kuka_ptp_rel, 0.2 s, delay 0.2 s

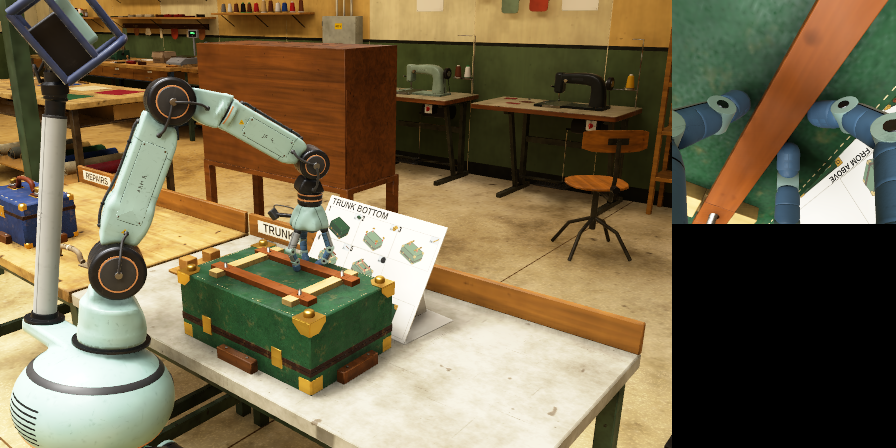R joints 27 7 106 7 60 -30, 365 -184 183, -5 3 -100, 100 -1 -5, 41, tips 0 -35 147, 21 16 144, -19 15 144. Torso joints 160. Base. Camera -726 -1255 774, 71 63 -31, 66 -75 -1

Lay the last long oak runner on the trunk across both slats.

PTP_REL {A1 0.01, A2 -0.35, A3 -0.23, A4 -0.03, A5 0.57, A6 0.06}
GRIP(74.6)
SET_thumb({thumb_x 0.0, thumb_y 8.3, thumb_z 0.3})
SET_index({index_x 0.7, index_y -0.1, index_z 0.9})
SET_middle({middle_x -5.4, middle_y 1.6, middle_z 0.5})
